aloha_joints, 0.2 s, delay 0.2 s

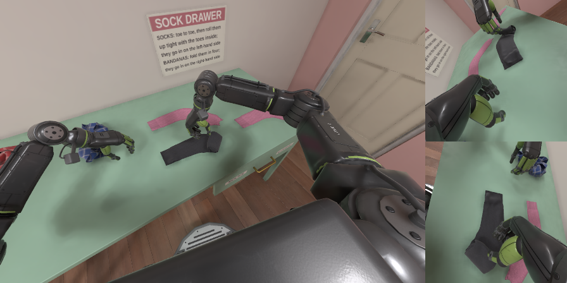R joints 76 32 -76 93 81 -83 -12, 479 -107 268, -11 -37 -92, 31 87 -39, 29, tips 15 25 124, 21 69 125, 4 69 125, -12 70 122, -28 72 110. L joints 44 46 -37 91 83 -75 -41, 507 225 232, 1 0 -100, -39 92 -1, 38, tips 15 -20 124, 21 -73 125, 4 -73 126, -12 -73 122, -28 -76 109. Torso joints 399. Base. Head -18 52. Camera 95 -22 723, 58 -19 -79, -31 -95 0
[0.772, 0.802, -0.653, 1.584, 1.447, -1.312, -0.714, 0.40, 0.015, -0.020, 0.124, 0.021, -0.073, 0.125, 0.004, -0.073, 0.126, -0.012, -0.073, 0.122, -0.028, -0.076, 0.109, 1.334, 0.555, -1.330, 1.622, 1.405, -1.446, -0.210, 0.30, 0.015, 0.025, 0.124, 0.021, 0.069, 0.125, 0.004, 0.069, 0.125, -0.012, 0.070, 0.122, -0.028, 0.072, 0.110, 0.399, 0.000, 0.000, 0.000, -0.313, 0.908]

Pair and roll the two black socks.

[0.771, 0.801, -0.654, 1.582, 1.446, -1.311, -0.715, 0.40, 0.015, -0.021, 0.124, 0.021, -0.073, 0.125, 0.004, -0.074, 0.125, -0.012, -0.073, 0.122, -0.028, -0.076, 0.109, 1.230, 0.763, -1.241, 1.773, 1.421, -1.225, -0.181, 0.30, 0.015, 0.025, 0.124, 0.021, 0.069, 0.125, 0.004, 0.069, 0.125, -0.012, 0.069, 0.122, -0.028, 0.071, 0.110, 0.399, 0.000, 0.000, 0.000, -0.312, 0.908]
